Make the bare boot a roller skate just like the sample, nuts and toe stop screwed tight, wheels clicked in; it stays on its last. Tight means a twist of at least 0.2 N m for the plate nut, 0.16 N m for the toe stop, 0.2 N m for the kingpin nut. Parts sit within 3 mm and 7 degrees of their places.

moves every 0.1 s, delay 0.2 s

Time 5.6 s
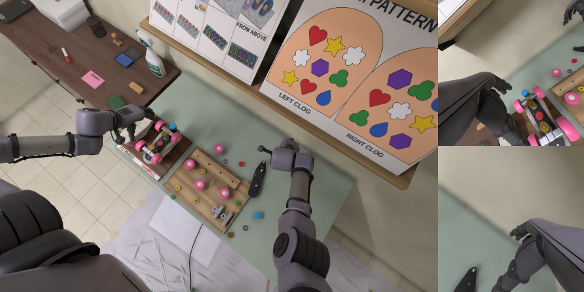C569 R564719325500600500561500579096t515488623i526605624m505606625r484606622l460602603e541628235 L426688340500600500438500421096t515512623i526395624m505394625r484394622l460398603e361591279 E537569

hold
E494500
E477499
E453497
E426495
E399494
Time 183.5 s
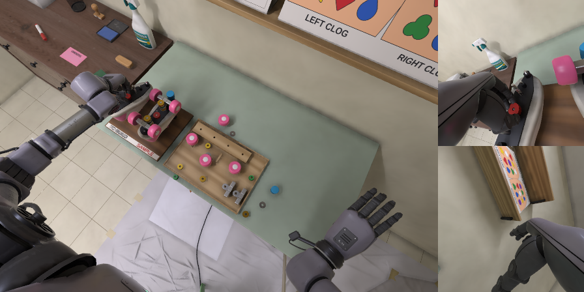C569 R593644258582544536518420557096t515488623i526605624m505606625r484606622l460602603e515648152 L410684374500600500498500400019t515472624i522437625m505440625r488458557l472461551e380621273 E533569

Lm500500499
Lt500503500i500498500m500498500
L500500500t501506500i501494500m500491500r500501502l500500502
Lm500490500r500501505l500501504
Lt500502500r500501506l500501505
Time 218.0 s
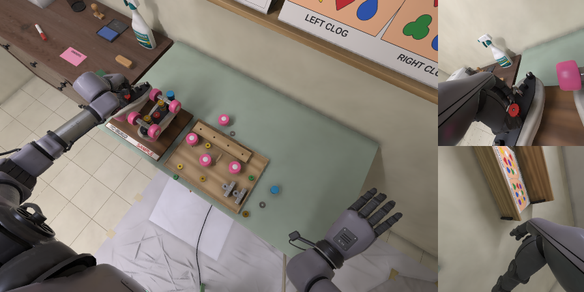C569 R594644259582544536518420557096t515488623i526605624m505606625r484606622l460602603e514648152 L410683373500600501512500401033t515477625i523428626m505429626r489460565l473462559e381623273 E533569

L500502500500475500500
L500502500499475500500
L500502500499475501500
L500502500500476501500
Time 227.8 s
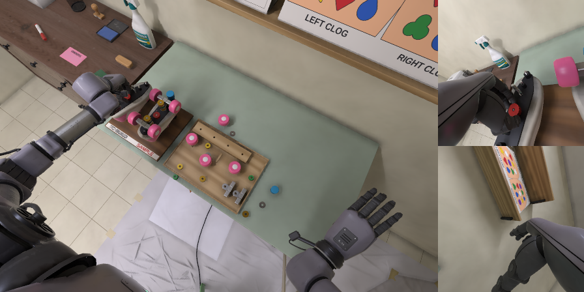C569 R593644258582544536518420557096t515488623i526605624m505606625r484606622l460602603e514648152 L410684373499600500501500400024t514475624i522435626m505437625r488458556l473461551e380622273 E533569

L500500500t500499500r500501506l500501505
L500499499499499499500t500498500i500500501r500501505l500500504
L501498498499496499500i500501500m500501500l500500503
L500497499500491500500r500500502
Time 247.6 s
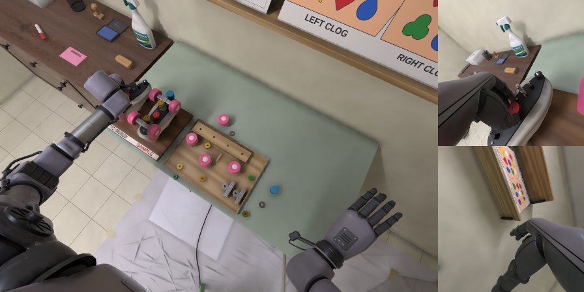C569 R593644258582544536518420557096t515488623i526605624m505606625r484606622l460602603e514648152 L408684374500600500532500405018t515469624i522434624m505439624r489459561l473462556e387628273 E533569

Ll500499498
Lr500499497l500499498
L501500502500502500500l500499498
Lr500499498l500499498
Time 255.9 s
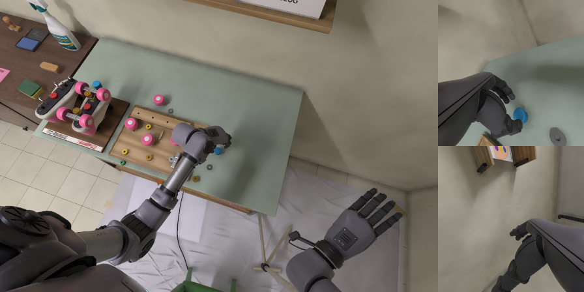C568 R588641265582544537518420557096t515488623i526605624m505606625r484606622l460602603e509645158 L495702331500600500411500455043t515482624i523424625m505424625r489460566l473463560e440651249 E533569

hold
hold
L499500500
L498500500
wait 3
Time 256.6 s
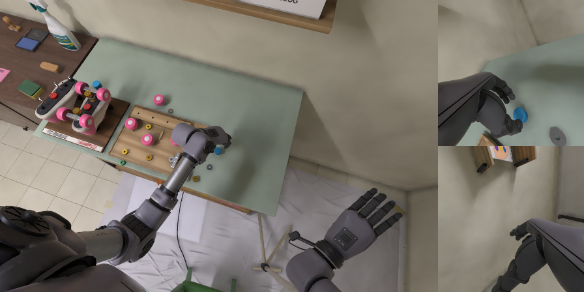C568 R588641265582544537518420557096t515488623i526605624m505606625r484606622l460602603e509645158 L495702331500600500411500455043t515482624i523424625m505424625r489460566l473463560e440651249 E533569

L500504501
L500509501
L500512500
L500513500
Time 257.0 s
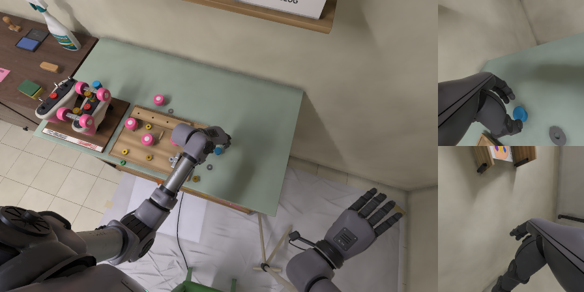C568 R588641265582544537518420557096t515488623i526605624m505606625r484606622l460602603e509645158 L495704331500600500411500455043t515482624i523424625m505424625r489460566l473463560e440651249 E533569

L500512500
L500509500
L500505500
hold
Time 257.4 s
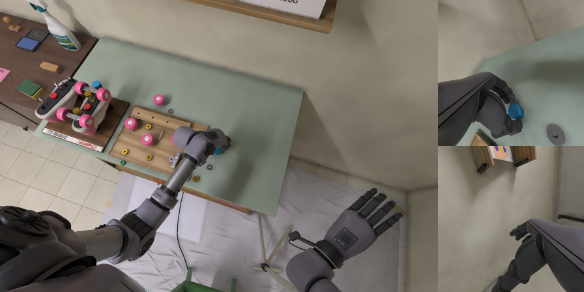C568 R588641265582544537518420557096t515488623i526605624m505606625r484606622l460602603e509645158 L495709331500600500411500455043t515482624i523424625m505424625r489460566l473463560e439651250 E533569

hold
Lt500499500i500502500m500501500
Lt500496500i500505500m500505500
hold
Lt500496500i500505500m500504500
Lt500497500i500505500m500504500
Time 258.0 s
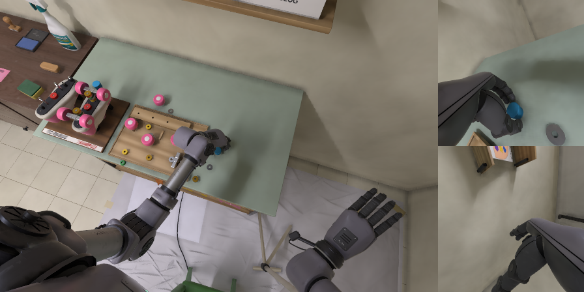C568 R588641265582544537518420557096t515488623i526605624m505606625r484606622l460602603e509645158 L495710331500600500411500455038t515480624i523428625m505427625r489460566l473463560e439651250 E533569

Lt500497500i500505500m500504500
Lt500497500i500505500m500504500
Lt500497500i500505500m500504500
Lt500501500i500503500m500504500
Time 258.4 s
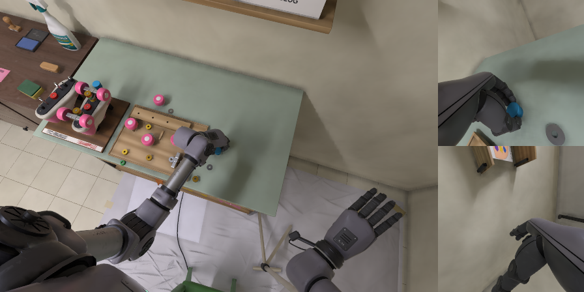C568 R588641265582544537518420557096t515488623i526605624m505606625r484606622l460602603e509645158 L495710331500600500411500455029t515476624i522433625m505432625r489460566l473463560e439651250 E533569

Li500500499m500504500
Lm500505500
Li500499500m500505500
Lt500496499i500501500m500501499
Lt500490498i500504499m500502498r500499498l500500498
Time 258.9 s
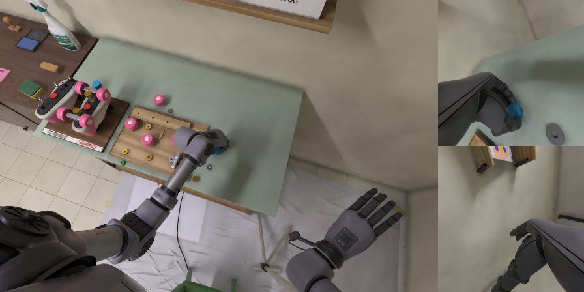C568 R588641265582544537518420557096t515488623i526605624m505606625r484606622l460602603e509645158 L495710331500600500411500455027t515478624i522435625m505437625r489460566l473463560e439651250 E533569

Lt500488498i500505499r500500497
Lm500504498l500500497
Lt501489498i500505499m500506498r500500497
Lt501490498r500500497l500500498
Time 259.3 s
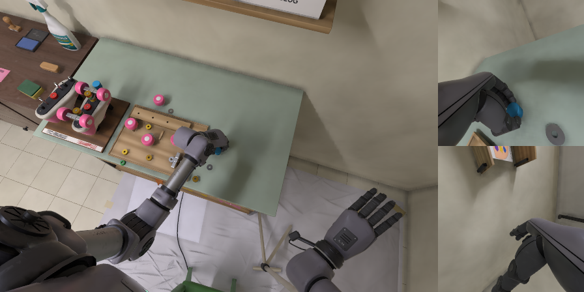C568 R588641265582544537518420557096t515488623i526605624m505606625r484606622l460602603e509645158 L495710331500600500411500455024t515475624i522435625m505437625r489460564l473462558e440651250 E533569

Lt501489498i499507498m500507498l500500498
Lr500500497l500500498
hold
Li500506499r500499497l500499498
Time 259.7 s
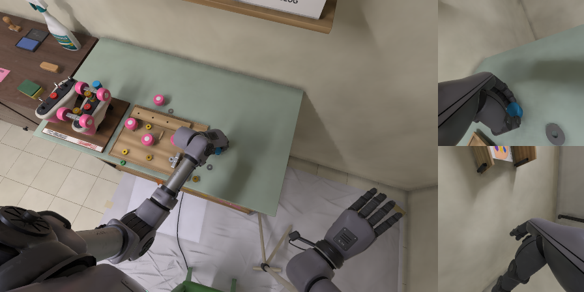C568 R588641265582544537518420557096t515488623i526605624m505606625r484606622l460602603e509645158 L495710331500600500411500455024t515475624i522436625m505437625r489460561l473462555e439651250 E533569

hold
hold
L499493500500499500500t502488498r500499499l500499498
L497487502500498500500
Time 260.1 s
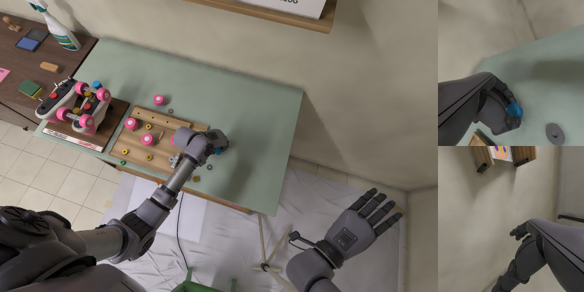C568 R588641265582544537518420557096t515488623i526605624m505606625r484606622l460602603e509645158 L495710331500600500411500455024t515475624i522436625m505438625r488459557l473462553e439651250 E533569

L487484509500492500500
L475484517500486500500t501488497r500499499l500499499
L465482523500481500500
L459479526500477500500
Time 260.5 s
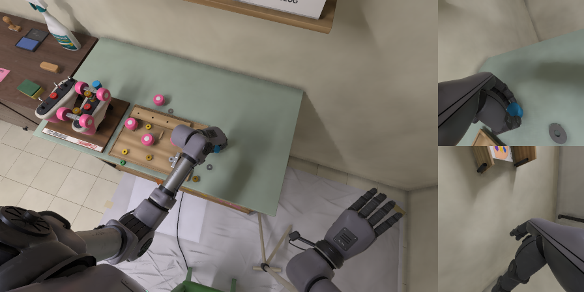C568 R588641265582544537518420557096t515488623i526605624m505606625r484606622l460602603e510645158 L491704334500600500415500447024t515475625i522436625m505438625r488458557l472461551e435651250 E533569

L456478529500474500500
L455478529500474500500t501487497i499507498
L455477530500474501500t501485496m500507497
L456477529500474501500t501483495i499508497m500508496
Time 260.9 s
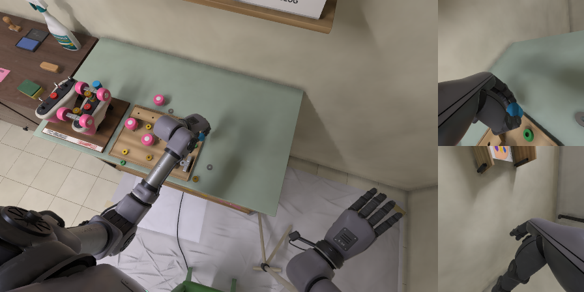C568 R588641265582544537518420557096t515488623i526605624m505606625r484606622l460602603e510645158 L473695346501600500439500421023t515475624i522436625m505438625r488457556l472460551e421650255 E533569

L456477529500474500500m500508497
L455478529500474500500t502484496
L455477530500473501500
L455477530500473501500
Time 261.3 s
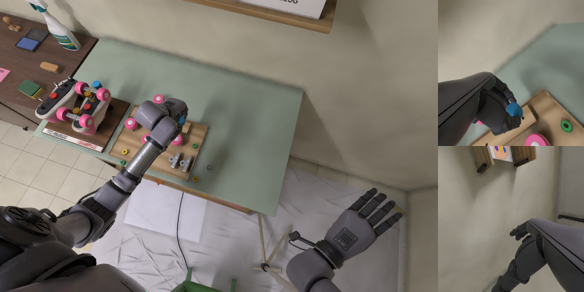C568 R588641265582544537518420557096t515488623i526605624m505606625r484606622l460602603e510645158 L453685358501600499474500404023t515475624i522436625m505438625r488457556l472460551e407645264 E533569

L455477530500474501500
L455477530500474501500
L456477529500474501500
L459479527501476500500
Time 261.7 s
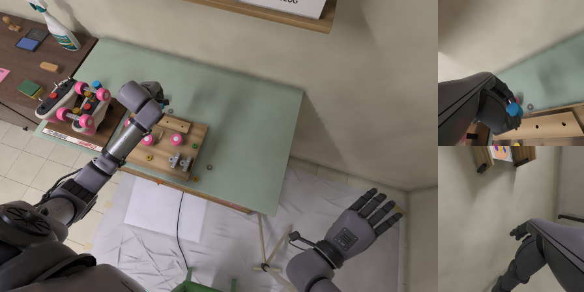C568 R587641265582544537518420557096t515488623i526605624m505606625r484606622l460602603e510645158 L433675371500600499514499401023t515475624i522436625m505438625r488457556l472460551e398638276 E533569

L464482523500479500500
L471486518500483501500
L480490513500488501500
L487493508500492501500t501486497i499507498m500507497
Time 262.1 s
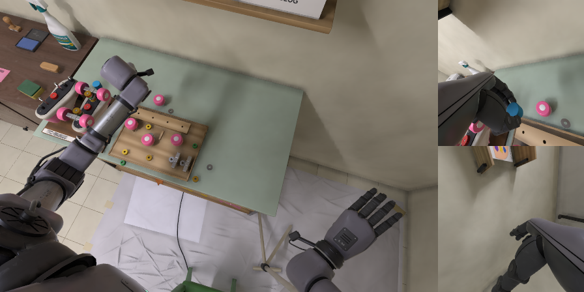C568 R587641265582544537518420557096t515488623i526605624m505606625r484606622l460602603e510645158 L416666382501600500546499411023t515475624i522436625m505438625r488457556l472460551e394630286 E533569

L494497504t501488497i500506498m500506497
Lt501489498m500505498
hold
hold
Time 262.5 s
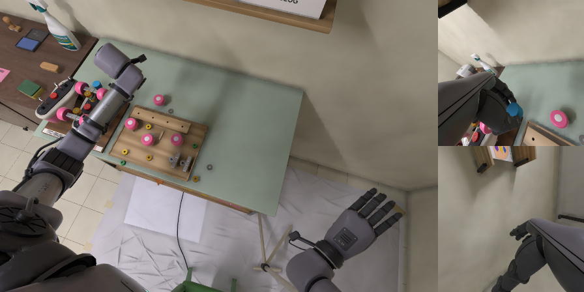C568 R588641265582544537518420557096t515488623i526605624m505606625r484606622l460602603e510645158 L411664386500600500555500416023t515475624i522436625m505438625r488457556l472460551e395629289 E533569

L500500500
hold
B502504503
B506513511
B512526522
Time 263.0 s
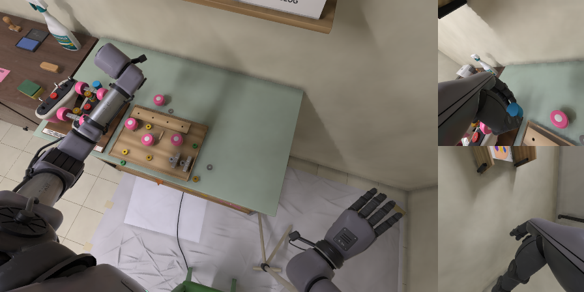C568 R588641265582544537518420557096t515488623i526605624m505606625r484606622l460602603e509645159 L411664385500600500555500416024t515475624i522436625m505438625r488457556l472460551e394629289 E533569

B518538533
B522548541
B523552544
B523553544
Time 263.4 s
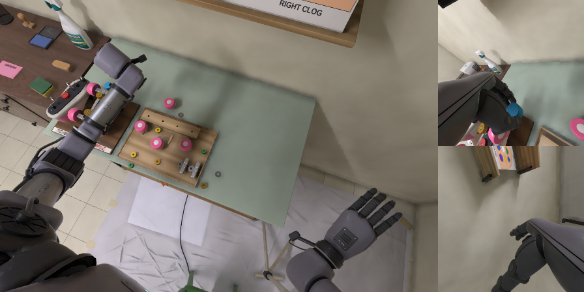C569 R588641268581544539516420558096t515488623i526605624m505606625r484606622l460602603e512646162 L407665383500600500558500418024t515475624i522436625m505438625r488457556l472460551e391630287 E533569

B521548541
B518540534
B514529525
B508516514
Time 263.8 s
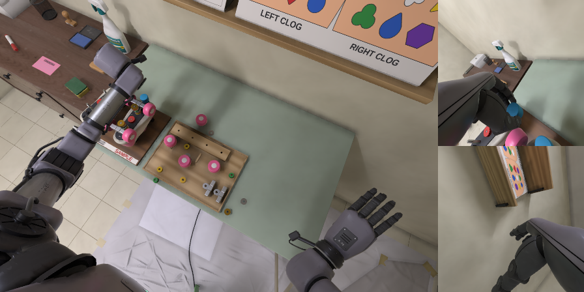C569 R590645272581544539516420557096t515488623i526605624m505606625r484606622l460602603e515650164 L410668387500600500557500418024t515475624i522436625m505438625r488457556l472460551e395634290 E533569

hold
hold
hold
hold
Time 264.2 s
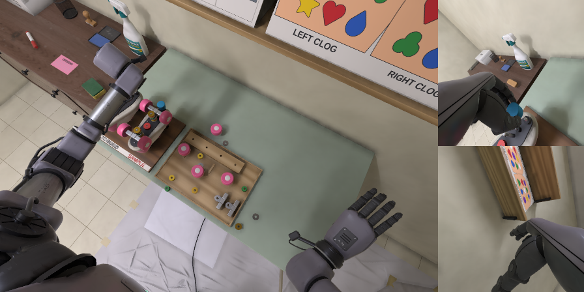C569 R590642259582544536518420557096t515488623i526605624m505606625r484606622l460602603e512646152 L414665380500600500554500416024t515475624i522436625m505438625r488457556l472460551e398630283 E533569

hold
hold
hold
L498506500
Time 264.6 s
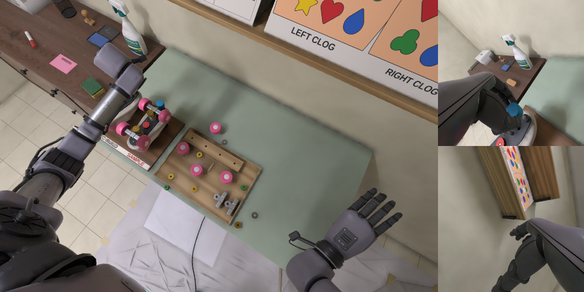C570 R591643259582544536518420557096t515488623i526605624m505606625r484606622l460602603e512647152 L415666380500600500554500416024t515475624i522436625m505438625r488457556l472460551e399631284 E533569

L496512499500499500500
L495514499
L496512499
L497507500
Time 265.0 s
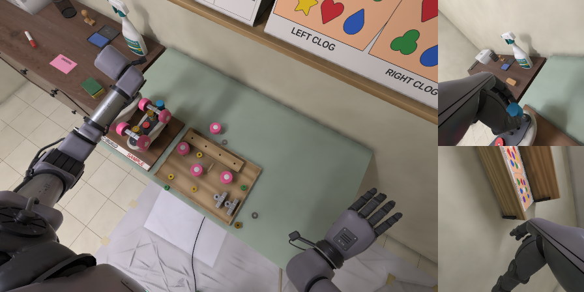C570 R591643259582544536518420557096t515488623i526605624m505606625r484606622l460602603e512647152 L414670380500600500555500416024t515475624i522436625m505438625r488457556l472460551e399632283 E533569

L499502500
hold
hold
hold
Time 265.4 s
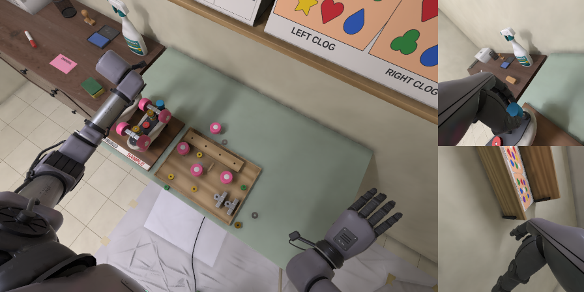C570 R591643259582544536518420557096t515488623i526605624m505606625r484606622l460602603e512647152 L413672380500600500555500416024t515475624i522436625m505438625r488457556l472460551e399633282 E533569

hold
L501500500
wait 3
L501501500
L501503500
L501505501
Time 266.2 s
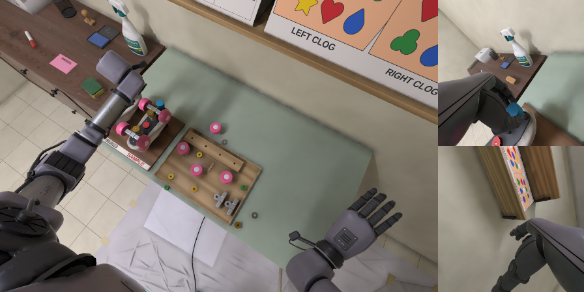C570 R591643259582544536518420557096t515488623i526605624m505606625r484606622l460602603e512647152 L414672380500600500555500416024t515475624i522436625m505438625r488457556l472460551e399633282 E533569

L501505501500501499500
L501504500
L500504500
L500504500
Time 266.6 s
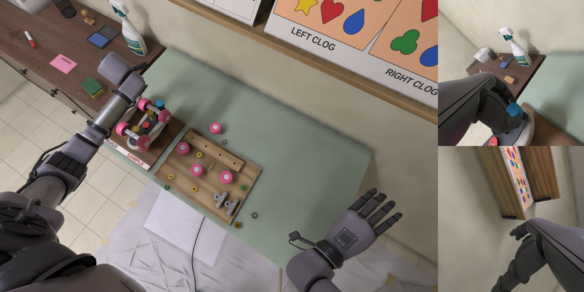C570 R591643259582544536518420557096t515488623i526605624m505606625r484606622l460602603e512647152 L414674380501600500554500416024t515475624i522436625m505438625r488457556l472460551e400633282 E533569

L501503500
L500503500
L500503500
L500503500
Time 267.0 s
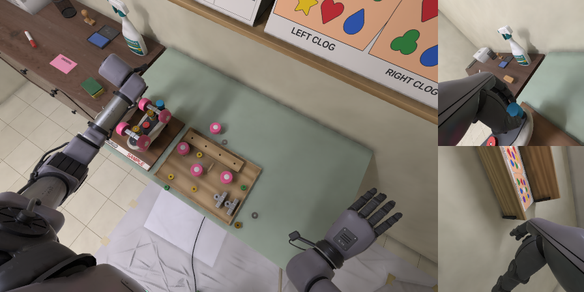C570 R591643259582544536518420557096t515488623i526605624m505606625r484606622l460602603e512647152 L414676380501600500554500416024t515475624i522436625m505438625r488457556l472460551e400634281 E533569

L500503500t501488497i500505499
hold
L500500500t501485496i500506499m500506498
hold
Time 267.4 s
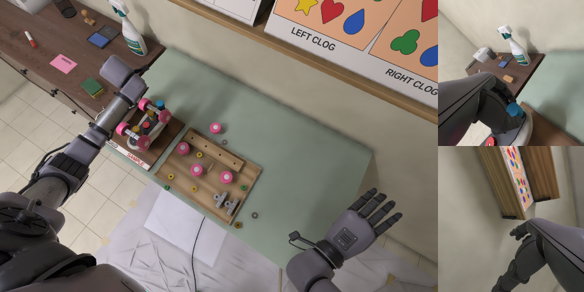C570 R591643259582544536518420557096t515488623i526605624m505606625r484606622l460602603e512647152 L414677380501600500554500416023t515475624i522436625m505438625r488457556l472460551e401634281 E533569

hold
hold
hold
hold
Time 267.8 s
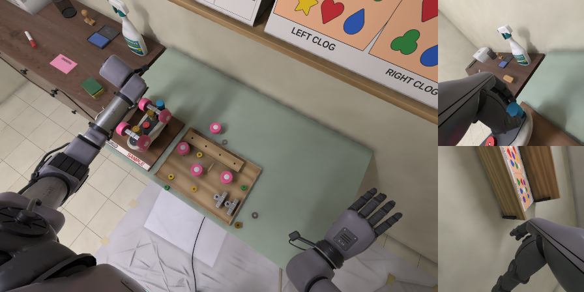C570 R591643259582544536518420557096t515488623i526605624m505606625r484606622l460602603e512647152 L414677380501600500554500416023t515475624i522436625m505437625r488457556l472460551e401634281 E533569

L501500499500519500500t501489497i500506498m500505498
L502501499500538501500
L500500498500545500500t501487497i500507498m500506498
L501500499500546499500t501485496
L500500499500544499500t501483496i499508498m500507497
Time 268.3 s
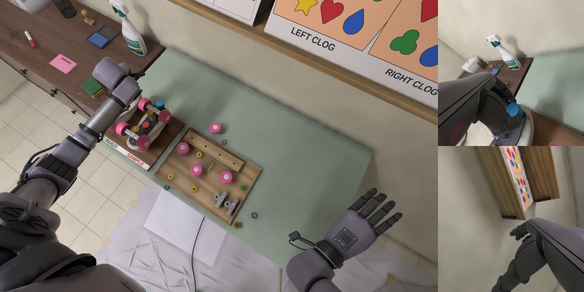C570 R591643259582544536518420557096t515488623i526605624m505606625r484606622l460602603e512647152 L415677380499600500521500402023t515475624i522436625m505438625r488457556l472460551e388628279 E533569

L499500499500541499500
L499500500500536499500
L499499500500531500500t500484496
L499499500500520500500
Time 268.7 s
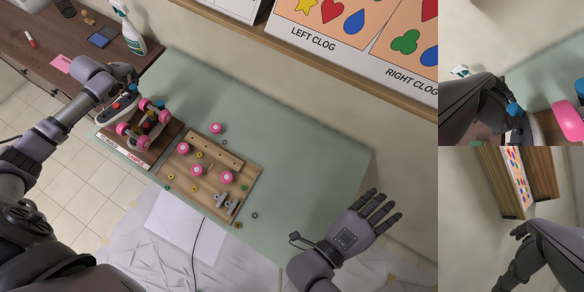C570 R591643259582544536518420557096t515488623i526605624m505606625r484606622l460602603e512647152 L415677380499600500458500409023t516474624i522436625m505437625r488457556l472460551e379616282 E533569

L500499500500507499500
hold
Lt500487497i499508498m500507498
Lt500492499i500505499m500504499
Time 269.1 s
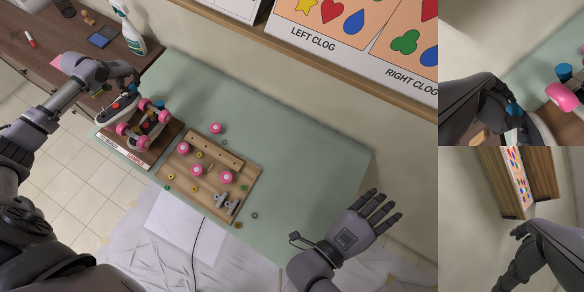C570 R591643259582544536518420557096t515488623i526605624m505606625r484606622l460602603e512647152 L415677380500600500438500422023t515474624i522436625m505437625r488457556l472460551e379614284 E533569

L500500499500499500500t500497500i500502500m500502500
L500500499500496500500t500500499i500499500m500500499
L500500499500485500500t500500499m500499500
L500500499500472500500t500500499i500499499m500499499
L501499499500463500500t500501500
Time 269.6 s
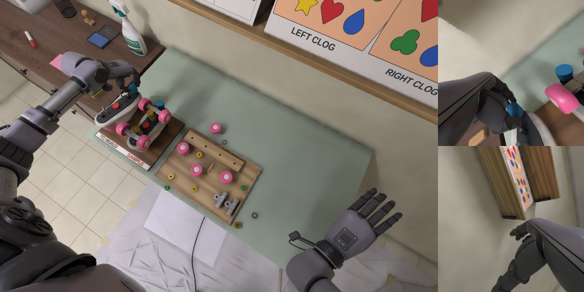C570 R591643259582544536518420557096t515488623i526605624m505606625r484606622l460602603e512647152 L415677380500600500443500418026t515476624i522434626m505436626r488457556l472460551e378615283 E533569

L501499499500458501500t500503500i500497500m500498499
L500499500500455501500t500504500i501494500m500495499r500501503l500501502
L500500501500453500500m500494499r500502506l500501504
L500500501500451500500t500501501i500497500m500495500r500503507l500501505
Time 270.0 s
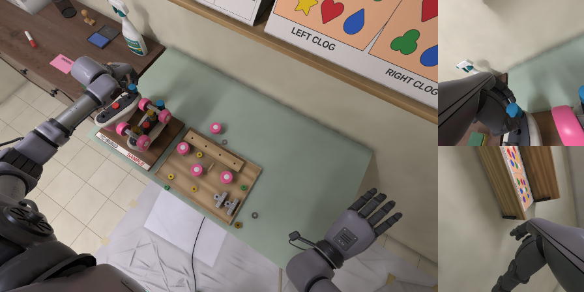C570 R591643259582544536518420557096t515488623i526605624m505606625r484606622l460602603e512647152 L415676379500600500496500400030t515477624i522432625m505432625r488457556l472460551e385625278 E533569

L500500501500452501500t500499500m500498500r500501506l500501505
L500501500500452501500t500499500r500500504l500501504
L500501500499452501500m500501500r500500503l500501503
L500501500499452501500l500501502
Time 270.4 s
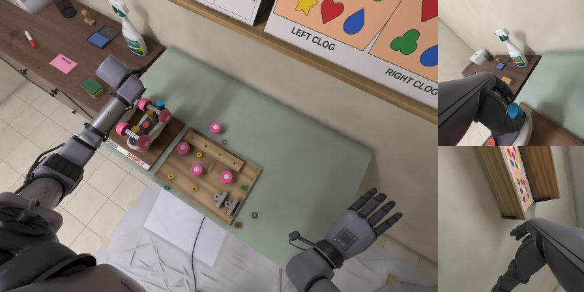C570 R591643259582544536518420557096t515488623i526605624m505606625r484606622l460602603e512647152 L414676380501600500565500424037t515479624i523428625m505427625r489460564l473462557e407636283 E533569

L501501500499450501500
L501502499499452501500l500500501
L500502499499455501500
L500501499499472501500
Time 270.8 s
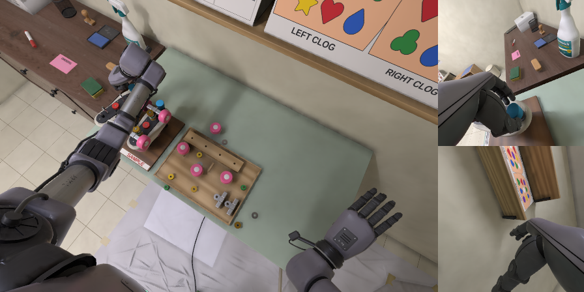C570 R591643259582544536518420557096t515488623i526605624m505606625r484606622l460602603e512647152 L414677380501600501599499487036t515478624i523428625m505428625r489460566l473463559e427631297 E533569

hold
hold
hold
L501500501i500501500m500501500
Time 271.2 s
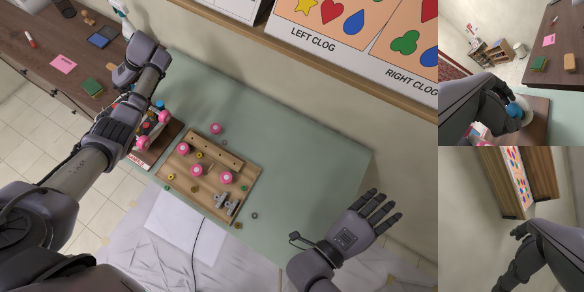C569 R590642260582544537518420557096t515488623i526605624m505606625r484606622l460602603e512646152 L412675379500600501598500521036t515478624i523428625m505428625r489460566l473462560e431625302 E533569

L501500502t500496500i500505500m500504500
hold
Li500505500m500504500
Lt500497500i500505500m500504500
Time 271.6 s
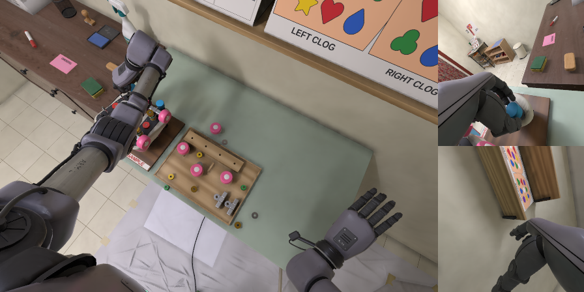C570 R591643259582544536518420557096t515488623i526605624m505606625r484606622l460602603e512647152 L414677380500600500598500520031t515477624i522431625m505430625r489460566l473462560e433626303 E533569

Lt500497500i500505500m500504500
Lt500502500i500505500m500504500
L500500500500503500500t501498500i500502500m500501500
L500500501500521500500t501490498i500504499m500503499r500500498l500500498
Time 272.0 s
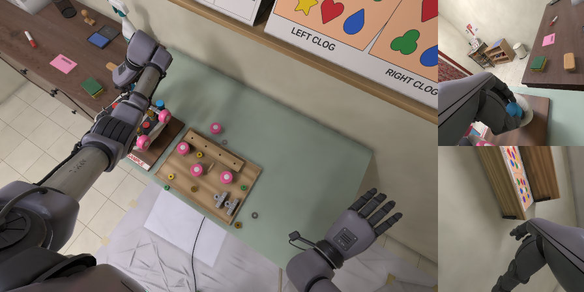C570 R591643259582544536518420557096t515488623i526605624m505606625r484606622l460602603e512647152 L414677380500600500598500520025t515475624i522435626m505434625r489460566l473462560e433626303 E533569

L501500501500539499500t502483496i500506498m500505498r500500497
L500501499500547500500t501483495i499508497m500507497l500500497
L500500500500549500500t501483496i499510497m500508497r500500497
L500500500500550500500r500500497l500500498
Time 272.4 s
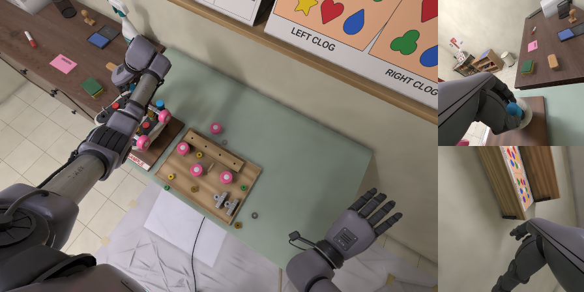C569 R590642260582544537518420557096t515488623i526605624m505606625r484606622l460602603e512646152 L413675380500600500598500481023t516473624i522436626m505435625r489460564l473462558e421633292 E533569

L499500500500550499500l500500498
L499500500500549499500t500483495r500500497l500500498
L500500500501548499500
L500500499501549499500r500499497l500499498
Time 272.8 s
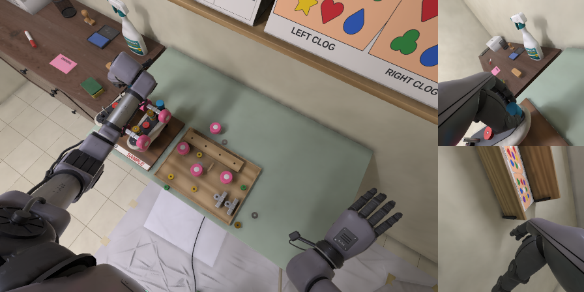C570 R591643259582544536518420557096t515488623i526605624m505606625r484606622l460602603e512647152 L415677380500600499558499419023t516473624i522436625m505435625r489460561l473462555e401634281 E533569

L499499499500550499500
L499499500500547499500
L499499500500543498500m500508497r500499499l500499498
L498499500500540498500
